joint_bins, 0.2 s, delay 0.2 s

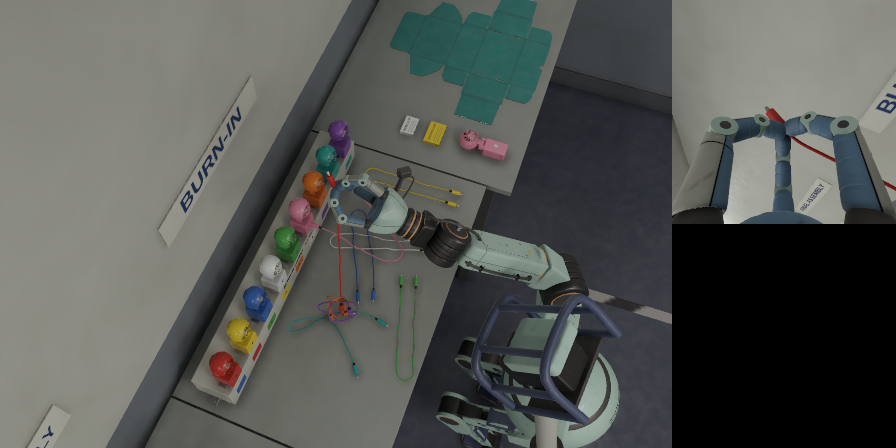R joints -30 -10 57 -77 23 -106, 526 108 769, 93 4 37, 34 28 -90, 1, tips 0 -6 129, 9 4 133, -9 4 132. Torso joints 53. Base. Camera 211 709 1868, 22 -42 -88, -92 -40 -4

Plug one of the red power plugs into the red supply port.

128 128 128 128 128 128 0 128 128 128 128 128 128 128 128 128 128 128 128 128
